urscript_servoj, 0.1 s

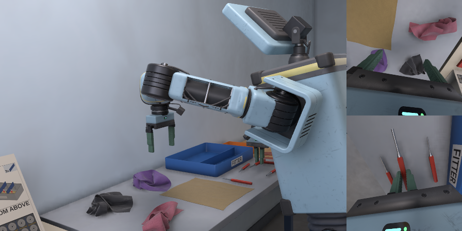R joints 98 72 -108 121 -103 72 -36, 354 -355 55, 0 0 -100, 100 -5 0, 13. L joints 125 37 -112 96 -73 80 -125, 491 197 231, 0 0 -100, 0 100 0, 110. Torso joints 495. Base. Camera -379 1241 534, 61 -78 -14, -79 -61 -5
servoj([1.7111, 1.2645, -1.8807, 2.1105, -1.8028, 1.2550, -0.6368]) # right
rq_move(225) # right
servoj([2.1785, 0.6405, -1.9468, 1.6737, -1.2823, 1.4040, -2.1885]) # left
rq_move(0) # left
set_torso([0.495])
set_base([0.000, 0.000, 0.0000])

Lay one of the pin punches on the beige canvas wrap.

servoj([1.7173, 1.2328, -1.8651, 2.1328, -1.7957, 1.2803, -0.5873]) # right
rq_move(254) # right
